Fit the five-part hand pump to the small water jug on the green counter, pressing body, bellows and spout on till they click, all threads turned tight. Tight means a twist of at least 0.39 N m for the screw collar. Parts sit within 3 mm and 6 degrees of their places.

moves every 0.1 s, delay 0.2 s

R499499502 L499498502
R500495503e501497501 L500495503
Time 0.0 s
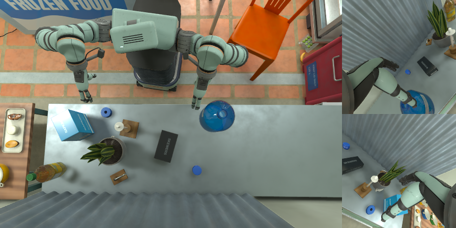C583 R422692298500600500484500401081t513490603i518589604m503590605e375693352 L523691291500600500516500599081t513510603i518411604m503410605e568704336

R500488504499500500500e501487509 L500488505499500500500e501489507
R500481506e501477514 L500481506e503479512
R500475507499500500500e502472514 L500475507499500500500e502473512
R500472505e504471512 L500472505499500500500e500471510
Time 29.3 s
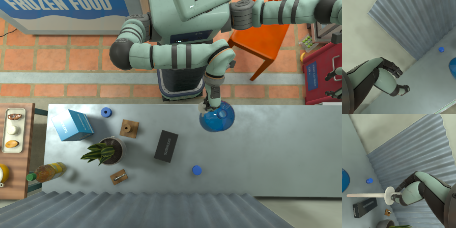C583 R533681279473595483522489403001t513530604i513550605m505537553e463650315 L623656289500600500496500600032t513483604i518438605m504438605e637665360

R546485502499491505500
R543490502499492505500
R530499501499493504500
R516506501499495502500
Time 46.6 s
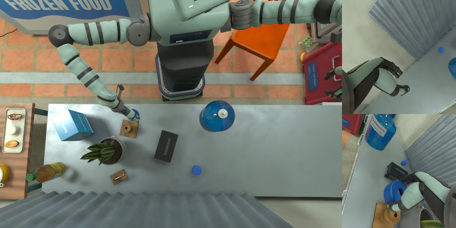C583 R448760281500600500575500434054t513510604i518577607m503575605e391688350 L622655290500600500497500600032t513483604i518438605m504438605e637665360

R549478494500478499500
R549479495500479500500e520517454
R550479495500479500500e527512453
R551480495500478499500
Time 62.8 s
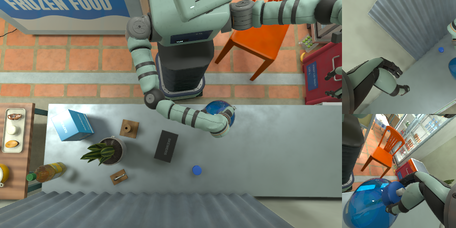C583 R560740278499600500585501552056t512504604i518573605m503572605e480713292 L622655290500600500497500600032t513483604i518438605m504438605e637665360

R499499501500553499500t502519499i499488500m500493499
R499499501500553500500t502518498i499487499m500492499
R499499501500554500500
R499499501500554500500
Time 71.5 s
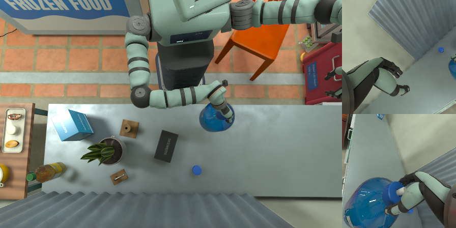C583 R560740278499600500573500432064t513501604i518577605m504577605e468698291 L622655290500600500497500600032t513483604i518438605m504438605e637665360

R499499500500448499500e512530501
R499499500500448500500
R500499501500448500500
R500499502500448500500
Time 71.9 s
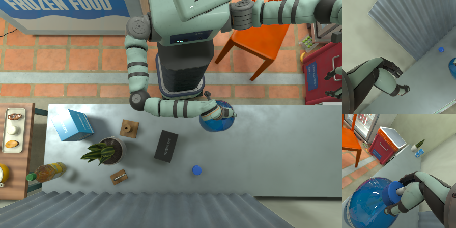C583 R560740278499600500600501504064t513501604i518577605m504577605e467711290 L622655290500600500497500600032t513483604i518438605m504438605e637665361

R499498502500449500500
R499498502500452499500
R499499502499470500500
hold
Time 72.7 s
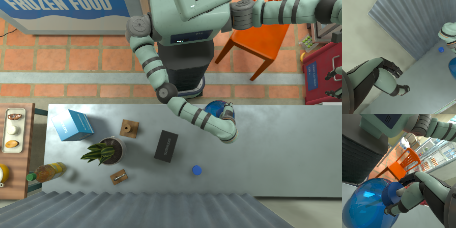C583 R560741278500600500545500589064t513501604i518577605m504577605e494709297 L622655290500600500497500600032t513483604i518438605m504438605e637665360

R499499501500501500500t500506500i500495500m500495500
R499499501500502500500i500495500m500495500
R498498502500506500500t500505500i500495500m500495500
R498498502500514500500t500501500i499500500m500495500
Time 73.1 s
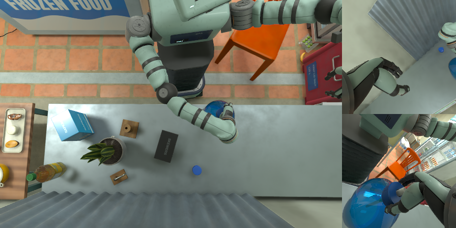C583 R560741278500600500546500589059t513504604i518575605m504575605e494709297 L622655290500600500497500600032t513483604i518438605m504438605e637665361

R498498501499530500500t501504500i499498500m500499500
R498499501499546500500t502511500i499494500m500498500
R497499501500553499500t502518499i500489500m500495499
R498498501500553499500t502519498i500488499m500494499
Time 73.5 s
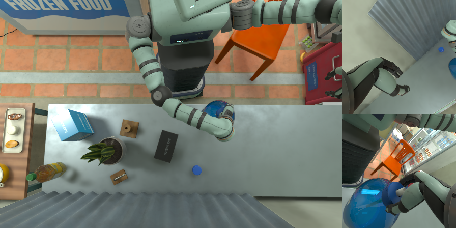C583 R560740278499600500566501575055t512505604i518573605m504572605e485711294 L622655290500600500497500600032t513483604i518438605m504438605e637665360

R498499501500553499500i500487499m500493499
R499499501500554499500i499487499
R499498501500554499500
R498498501500553499500
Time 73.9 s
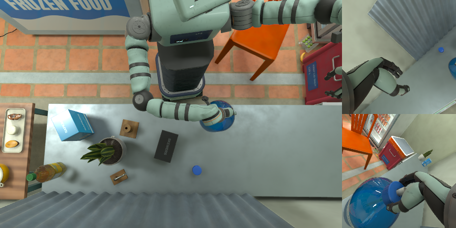C583 R560741278499600500599501514052t512508604i518573605m504573605e467711290 L622655290500600500497500600032t513483604i518438605m504438605e637665361

R498499501500554499500
R499498501500554500500
R499498501500554500500
R498498501499554500500
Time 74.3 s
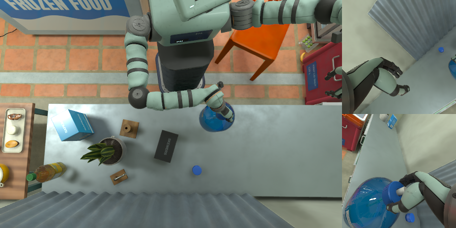C583 R560741278500600501570500429052t512508604i518573605m504573605e468696291 L622655290500600500496500600032t513483604i518438605m504438605e637665361

R498498501499554501500
R498498501500554501500
R498498500499553500500
R498498501499539500500e537498521
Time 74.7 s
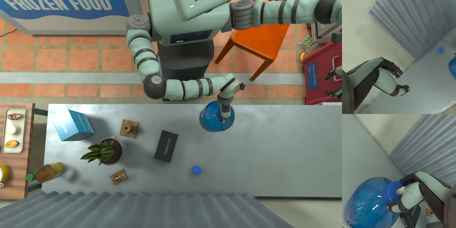C583 R560741278500600501495501400052t513507604i518573605m504572605e487681299 L622655290500600500496500600032t513483604i518438605m504438605e637665360

R498498501499517500500
R498498501500504500500
hold
hold
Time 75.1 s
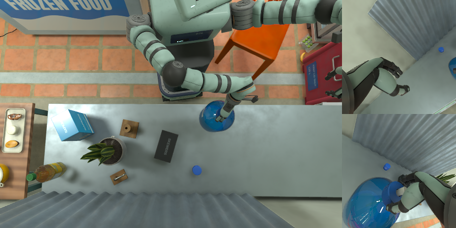C583 R560741278500600500443500418052t513507604i518572605m504571605e501678308 L622656290500600500497500600032t513483604i518438605m504438605e637665360

R498498501500499500500t501514500i500492500m500496500 L495506500500502502500t500497500i500502500m500503500
R498498501500497500500t500505500i500497500m500499500 L491516497500504505500m500501500
R498498501500493500500t500499500i500501500m500501500 L487527494500506508500t500493499i500504499m500502499
R498498501500486500500t499499500i500501500m500501500 L483535492500507510500t500499500i500501500m500501500
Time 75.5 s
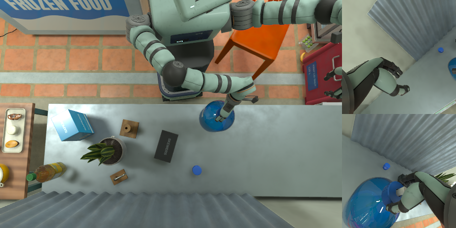C583 R560741278500600500442500418052t513507604i518572605m504571605e501678308 L622656290499600500497500600032t513483604i518438605m504438605e637665360

R499498501500471500500t499499500i500502500m500502500 L482540490501508511500t500496499i500502500m500502500
R499499501500456500500t499498500i500502500m500503500e461519473 L481542489501509512500t500502501i500500501m500501501e507511501
R498499501500450499500t499495500i500504500m500505500 L480542489501509513500e510519506
R498499501500449499500t499496500 L480542490500508513500
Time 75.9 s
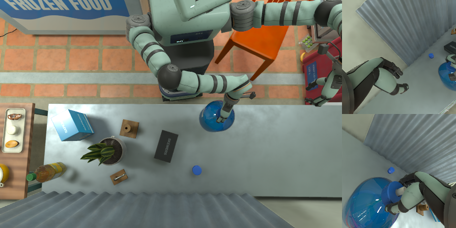C583 R560741278500600500465500406057t514504604i518574605m503573605e495679304 L615672286485599502508499600025t513478604i518441605m504441605e643673363

R499498501500449500500t500498500 L482543490500508513500t500501500
R499499501500449500500 L482544490501509513500
R499499501501448500500t500501500 L481543490501509513500
R499500500501448499500i500499500 L481543489501508513500
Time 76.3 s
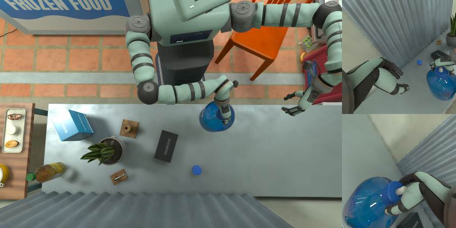C583 R560741278499600500541500409065t513500604i518578605m503578605e475692293 L606692280467594506521501598026t513480605i518441606m504442606e646681365

R499499500501449499500 L481543489501508512500
R499499501501449499500 L481543490500508512500
R499499501501448499500 L482543490500508512500
R500499501500448500500 L481543489500509512500
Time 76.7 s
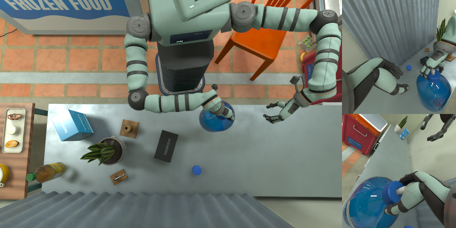C583 R560741278499600500594501465064t513501604i518577605m503578605e465706290 L597711276451586514534504594026t513480605i518441606m504442606e648688361

R500499501500449500500 L482541490501508512500e497538476
R499499501500449499500 L483537491501507510500e496545479
R499499502500448499500 L487528494500505508500e495539483
R499498502499452500500 L491517497500503505500e495528489
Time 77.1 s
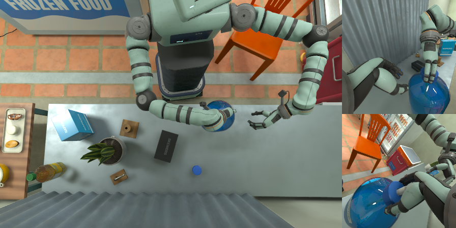C583 R560741278499600501591500542064t513501604i518577605m503578605e474713291 L589731271438575522544511589026t513480605i518441606m504442606e647701352

R499497503499470500500 L495507500500502502500
hold
L497498501
R497499501
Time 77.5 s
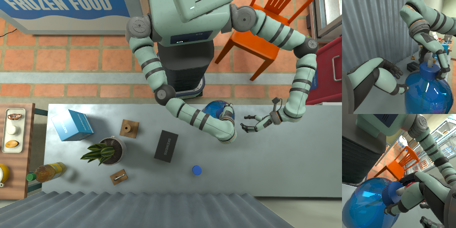C583 R560741278501600501549499587064t513501604i518577605m503578605e493709296 L585740268433570526548514587026t513480605i518441606m504442606e646713347

hold
hold
R500498502
R500498502
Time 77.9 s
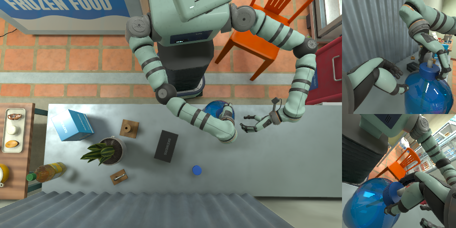C583 R560741278500600501545499589064t513501604i518577605m503578605e493709297 L585740268433570526548514586026t513480605i518441606m504442606e646713347

hold
hold
Rt500503500i500497500m500497500 L491502504e499508499
R498499502500501500500t500505500i500495500m500495500 L484506507e499513500
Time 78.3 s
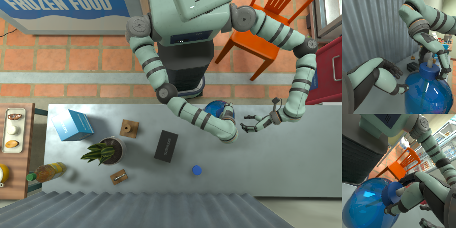C583 R560741278500600500546500589064t513501604i518577605m503578605e494709297 L585740269433570526548514586026t513480605i518441606m504442606e646713347

R498499502500504500500t500505500i500495500m500495500 L479508509e498517499
R498499501499510500500t500505500i500495500m500495500 L477509509e498515499
R498499501500524500500t499500500i499500500m500495500 L481510508
R498499501500539500500i499500500m500498500 L487510505
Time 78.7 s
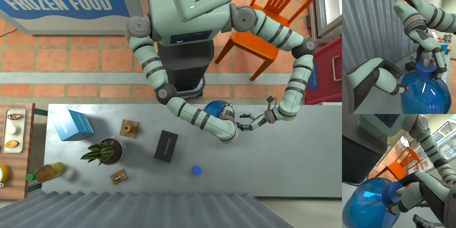C583 R560741278500600500548500588057t513504604i518573605m504574605e493709296 L580743271433570526548514586026t513480605i518441606m504442606e646717348

R498499501500545500500t502516499i499490499m500496499 L493510503
R498499501500546499500t503532495i499479498m500491498 L496510502
R499499501500547499500t504542489i499472495m500485497 L498509502
R499499501500547499500 L500508501
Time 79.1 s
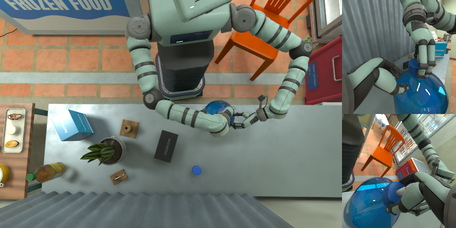C583 R560742278499600500580501560056t511504604i518573605m504572605e477713292 L574747273433570526548514586026t513480605i518441606m504442606e645721348

R499499501500546499500t505541488i499471494m500484497e483485499 L500506501
R499499501500546500500 Lm499500500
R499500501500547500500
R499500501500544499500 Lt498500500
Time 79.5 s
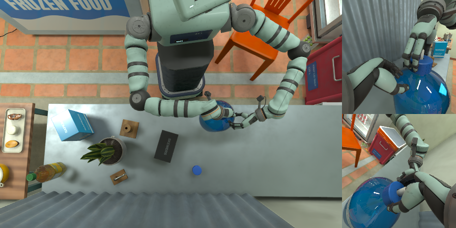C583 R560742278499600500599501485051t510508604i517571605m503571605e465708290 L574750273433570525548515586027t514480605i518441606m504441605e645723348

R499499500500527499500 Lm499501501
Lm499502501
Lt497501500m498502501
Lt496501500
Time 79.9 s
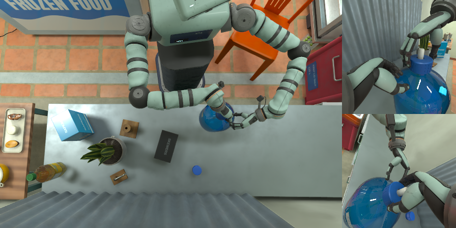C583 R560742278500600500574500433051t510507604i517571605m503571605e468698291 L574750273433570525548515586027t515480605i518441606m504440605e645723348

Lm498502501
R500501501500506500500 Lm499503501
R501504501500513500500
R502506502500517500500 L499504502t497500499
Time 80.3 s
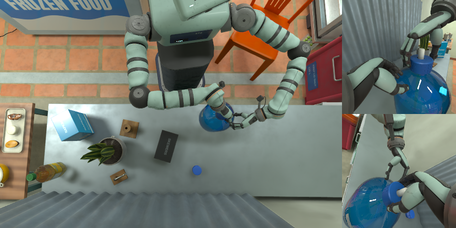C583 R560742278500600500572500431051t510507604i517570605m503570605e468698291 L574750273433570525548515586027t513480605i518441606m503440605e645723348

R502507502500518500500t508543488i500473494m501486497 Lt498499499
R502507501500518500500
R502508501500518500500t509543488 Lm500503500
R502508501500518501500
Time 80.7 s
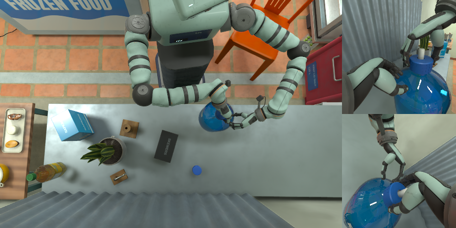C583 R560742278500600500553500415051t507506604i518569605m503570605e472694292 L573750273433570525548515586027t511480604i518441606m503440606e645723348

R503508500500518501500 Lt500500501
R503508500501518500500 Lm500504500
R502508500501518500500 Lt501500501
R502508500500518500500
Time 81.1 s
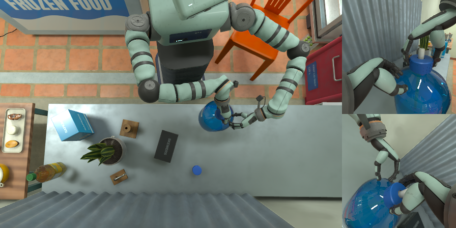C583 R560743278500600500531500405050t503506603i518569605m503570605e479689294 L573750273433570525548515586027t511480604i518441606m504440606e645723348

R502508500500518500500t513542489
R502508500501519500500 Lt501501500m499505499
R501508500501519500500
R500508500501519500500
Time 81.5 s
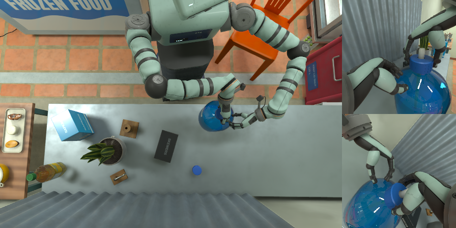C583 R561743278500600500501500400049t498508602i519568605m504571605e486685298 L574750273433570525548515586026t512479605i518441606m504440606e645723347

R500508501501519501500
R499508501501514501500t520540491 Lt500501500m499505499
R499499500500496499500 L499499500500500500500t500501500
hold
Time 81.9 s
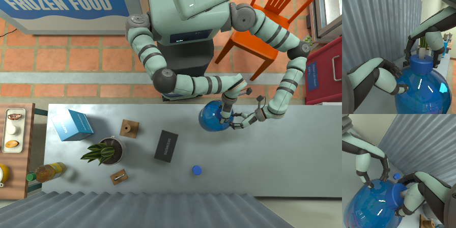C583 R561743278500600498476498403046t491510600i521566605m506571605e493681302 L574751273433570525548515586026t513480605i518441606m504441605e645723348

hold
Rt518540491
Lm500501500
Rt512529496i498483497m499490498 L500499501t500502500i500498500m500497500
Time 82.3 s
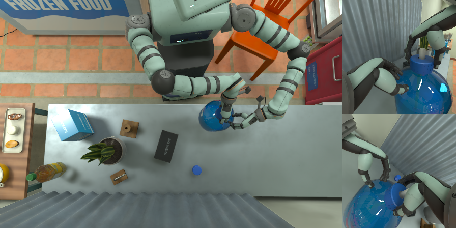C583 R561743278501600498483498402048t495508602i520567605m505571605e492681301 L574750272433570525548515586025t513480605i518441606m503445605e645723348

R499499500501497501500t503509501i499495500m500497500 L501498500t500508500i500493500m500490501
R498498500501493501500t500499500i500501500m500501500 L501496499t500507500m500489501
R496498500501492500500t500499500i500501500 L502495499
R495497501501492500500t499500499i500502500m500502500 L502496500t500501500m501497500
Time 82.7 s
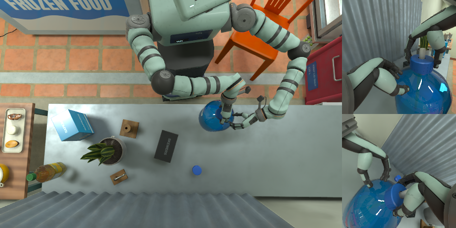C583 R561742278500600498486498401051t495506602i520567605m505571605e491681301 L574750272433570525548515586034t513484605i518437606m503439605e645723348

R496497501500495500500t498500499i500502500m500503500
R497498501t502495500i500506500m500507500
Rt511490501i499511500m499511500
Rt514491502i498511500m499511500
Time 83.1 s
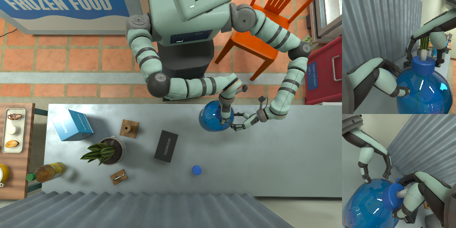C583 R560742278500600499495499400056t495504601i520570605m505574605e487682299 L575749272433570525548515586040t513487605i518434606m504434605e645722348

Rt512496502m499506500
Rt507501502i499502500m499501500
R499499501t504502501m500497500e499514495
Rm500497500e497532489
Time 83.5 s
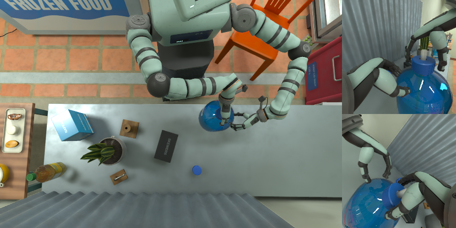C583 R560742278500600499495499400076t509495603i518582605m504585605e487682299 L575749272433570525548515586040t513487605i518434606m504434605e645722348

R499499501t502501500e497543488
Re499545491
Rt501502500e502544495
R498494501500500500500t500507500i500494500m500494500 L501495501
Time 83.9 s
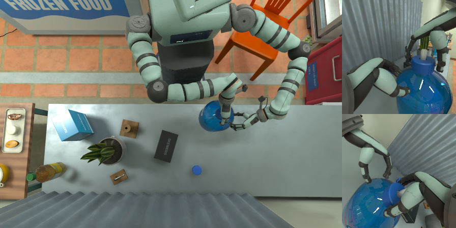C583 R560742278500600499495499400072t512497604i518581605m504582605e486693296 L575749272433570525548515586040t513487605i518434606m504434605e645722348

R497487501t500512500i500488500m500488500 L505488499
R488485499498496500500t500513500i500488500m500488500 L508483498
R474490496496489500500t500500501i500489500m500488500e470511491 L509482497e498500497
R460495493494483501500t499499500i500488500m500488500e453522489 L508482496e498501497
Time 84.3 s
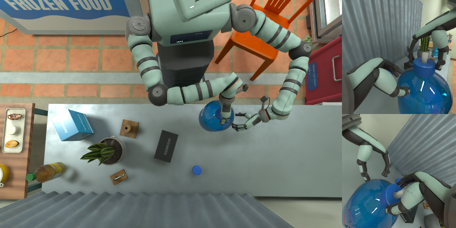C583 R559739278500600499496499400058t513503604i518573605m504574605e486701294 L577746271433570525548515586040t513487605i518434606m504434605e645721348

R449499491493480502500t498505500i500499500m500501500e441527491 L507482496e498500497
R446500493493479502500t500511500i500500499m500502500e436530497 L507480498498501496500e499498496
R446501496493478502500t500501500i500496500m500497500e434531504 L506478501494503491500e499492496
R446502498492478503500t500503500i500495500m500495500e433530512 L509473504490505485500
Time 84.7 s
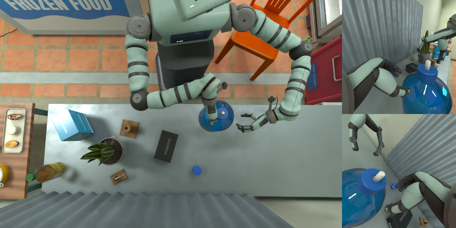C583 R541737274500599490523490403047t513506605i518564606m504565605e466708290 L581739269433570525548515586040t513487605i518434606m504434605e645720347

R446503499492479504500t500507500i500495500m500495500e436534521 L513469506487507480500
R446505498492480504500t500501500i500499500m499500500e436532529 L518469508486509477500
R446506498492480504500t500505499i500496499m500498499e436522536 L523472509486510475500
R446507498492480504500t500503500i500499500m500498500 L525477509488510476500
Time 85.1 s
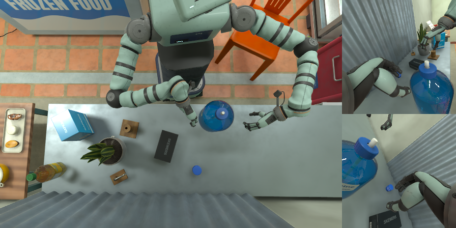C583 R521738273502598479550481415038t513511605i518560605m504562605e437722295 L586729270451585518557516580040t513487605i518434606m504434605e646712347

R446508498492481505500t500505500 L526483508490509478500
R447509498492482505500t500505500 L521492507492507482500
R448509499492483505500i500499500m500499500 L513501505495505487500
R448510499492483506500t500507499i499496499m500497499e464487552 L506504503497503492500
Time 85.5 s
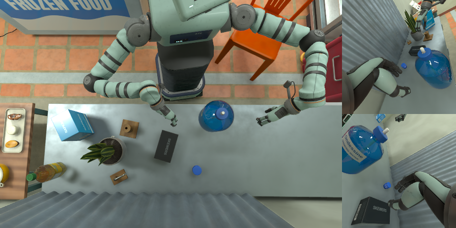C583 R494742271504594467576476440030t513516605i518558605m504560605e409728315 L600720273490599503574505568040t513487605i518434606m504434605e647703350

R449511498492484506500t500501500i500501500m500499500e471484549
R449512498491485507500m500501500e478486545
R449513499491486507500e485494540
R449515499491487508500m500501500e491508533
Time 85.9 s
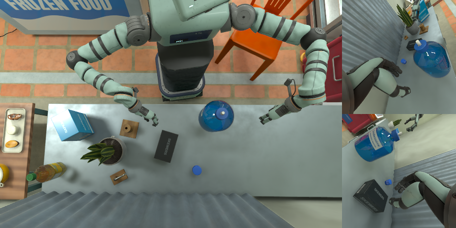C583 R471747270506590456590476464024t513521604i518557605m504558605e391722339 L603721274500600500576500565040t513487605i518434606m504434605e647702351

R449517499491487509500e496522527
R449518498492488509500e500528521
R450519498492489509500e502526518
R452522498492490510500
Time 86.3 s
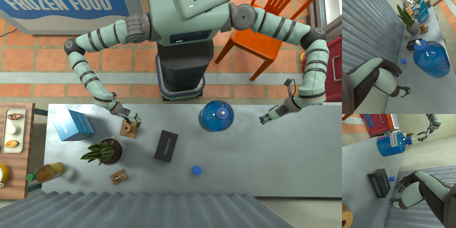C583 R448753268506583445598484487027t513519604i518559605m504559605e387724355 L603721274500600500576500565040t513487605i518434606m504434605e647702351

R454525498492491511500
R456528497492491512500
R459531495492492512500
R465537494493493512500
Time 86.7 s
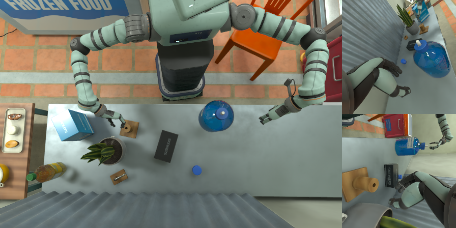C583 R427763266503576436600498503027t513519604i518559605m504559605e388735362 L603721274500600500576500565040t513487605i518434606m504434605e647701351

R471542492493493513500
R483545491493494514500
R496546490494495514500
R505538491496496511500
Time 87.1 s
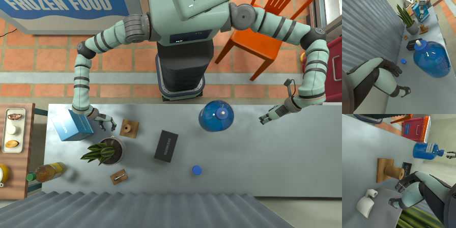C583 R411780262498568427598517513027t513519604i518559605m504559605e392745362 L602721274500600500576500565040t513487605i518434606m504434605e647701351

R509526494497497508500
R508514497
hold
R502500501
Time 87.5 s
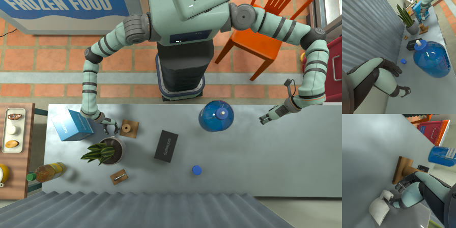C583 R412794258492563422593532516027t513519604i518559605m504559605e397754359 L603721274500600500576500565040t513487605i518434606m504434605e647701351

hold
hold
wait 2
R502498500 L502499501
hold
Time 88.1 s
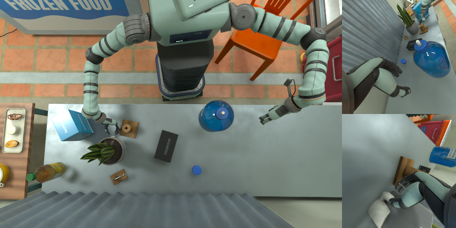C583 R412795258492563422593532516027t513519604i518559605m504559605e398755359 L603721274500600500576500565040t513487605i518434606m504434605e647701351

hold
R500499500
R499502497
R498505493
